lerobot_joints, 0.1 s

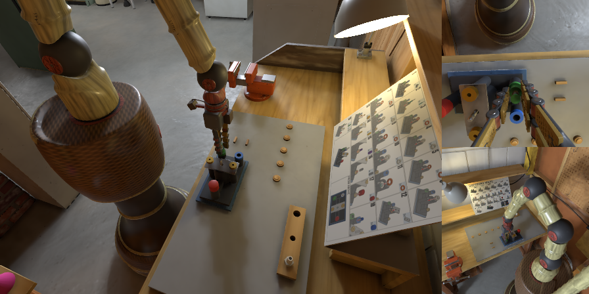R joints 32 8 45 106 0 21 8, 390 -225 895, 0 0 -100, 64 77 0, 22. Torso joints 291. Base. Camera 244 -775 1522, 17 65 -74, 94 -34 -8
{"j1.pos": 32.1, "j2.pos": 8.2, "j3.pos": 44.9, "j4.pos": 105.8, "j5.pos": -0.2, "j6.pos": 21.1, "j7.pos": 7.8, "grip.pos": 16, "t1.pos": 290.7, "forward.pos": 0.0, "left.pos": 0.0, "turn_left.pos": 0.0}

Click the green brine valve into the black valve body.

{"j1.pos": 32.0, "j2.pos": 9.2, "j3.pos": 45.6, "j4.pos": 105.2, "j5.pos": -0.1, "j6.pos": 20.0, "j7.pos": 7.7, "grip.pos": 9, "t1.pos": 290.3, "forward.pos": 0.1, "left.pos": -0.1, "turn_left.pos": 0.0}
